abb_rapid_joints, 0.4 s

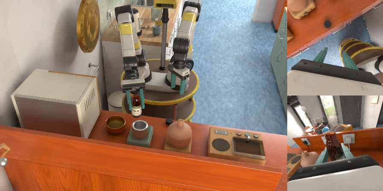R joints -7 16 7 105 -14 -10 3, 769 -1 211, 89 33 -32, 34 -94 -3, 47. L joints -45 6 -43 99 -5 77 141, 500 164 145, 0 0 -100, -68 -73 0, 60. Camera 1795 235 1070, -78 -16 -60, -20 98 1
T_ROB_R: MoveAbsJ [-7.4,16.4,6.7,104.8,-13.6,-10.0,3.1], vmax, fine, tool0;
T_ROB_R: g_MoveTo 47.1;
T_ROB_L: MoveAbsJ [-45.3,6.4,-42.6,99.1,-5.2,76.6,141.1], vmax, fine, tool0;
T_ROB_L: g_MoveTo 59.8;

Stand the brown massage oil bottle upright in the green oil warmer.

T_ROB_R: MoveAbsJ [-9.4,23.1,5.1,102.2,-13.0,-23.8,0.2], vmax, fine, tool0;
T_ROB_R: g_MoveTo 37.2;
T_ROB_L: MoveAbsJ [-45.3,6.3,-42.6,99.1,-5.2,76.6,141.1], vmax, fine, tool0;
